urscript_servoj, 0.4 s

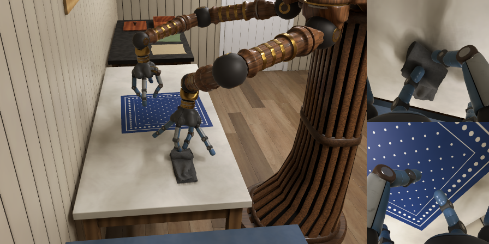R joints 31 78 -93 78 83 -87 49, 765 -154 918, -9 0 -100, 100 -4 -9, 40, tips 0 -29 179, 146 0 157, 0 30 179, -146 0 157. L joints 41 86 -120 115 63 -77 141, 594 215 834, 13 22 -97, -50 -83 -26, 26, tips 0 23 178, 145 0 158, 0 -23 178, -145 0 158. Torso joints 365. Base. Camera 588 1584 1689, 0 -88 -47, -100 0 0
servoj([0.5408, 1.3686, -1.6269, 1.3582, 1.4465, -1.5257, 0.8634]) # right
rq_move(203) # right
set_thumb([0.000, -0.029, 0.179]) # right
set_index([0.146, 0.000, 0.157]) # right
set_middle([0.000, 0.030, 0.179]) # right
set_ring([-0.146, 0.000, 0.157]) # right
servoj([0.7175, 1.5066, -2.0857, 2.0051, 1.0931, -1.3403, 2.4591]) # left
rq_move(221) # left
set_thumb([0.000, 0.023, 0.178]) # left
set_index([0.145, 0.000, 0.158]) # left
set_middle([0.000, -0.023, 0.178]) # left
set_ring([-0.145, 0.000, 0.158]) # left
set_torso([0.365])
set_base([0.000, 0.000, 0.0000])

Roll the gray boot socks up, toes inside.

servoj([0.5402, 1.3687, -1.6268, 1.3569, 1.4468, -1.5259, 0.8627]) # right
rq_move(202) # right
servoj([0.7184, 1.4867, -2.0987, 1.9931, 1.0699, -1.3320, 2.4599]) # left
rq_move(231) # left
set_thumb([0.000, 0.018, 0.177]) # left
set_index([0.144, 0.000, 0.160]) # left
set_middle([0.000, -0.017, 0.175]) # left
set_ring([-0.143, 0.000, 0.160]) # left
